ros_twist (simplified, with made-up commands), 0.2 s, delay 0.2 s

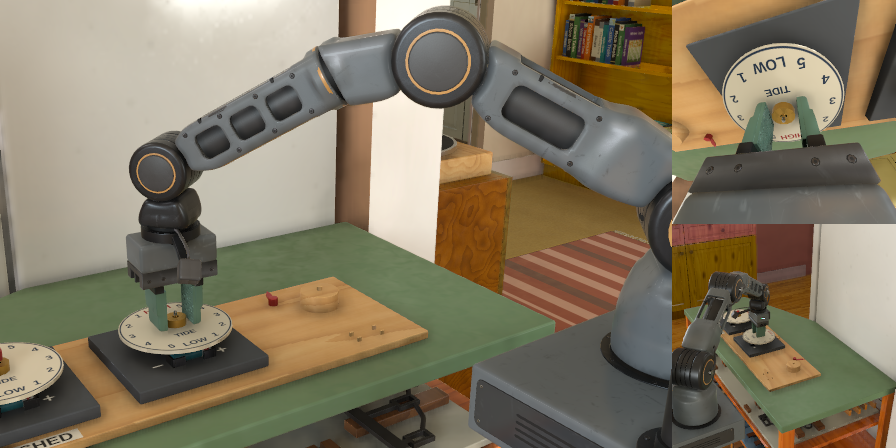R 496 389 72, 0 0 -100, 9 100 0, 32. Base. Camera -388 815 523, 75 -57 -33, -60 -80 2

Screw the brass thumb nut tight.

twist: {linear: {x: -0.003, y: -0.003, z: -0.001}, angular: {x: 0.00, y: 0.00, z: 2.08}}
gripper: {position: 0.032}
cmd_vel: {linear: {x: 0.000, y: 0.000}, angular: {z: 0.00}}
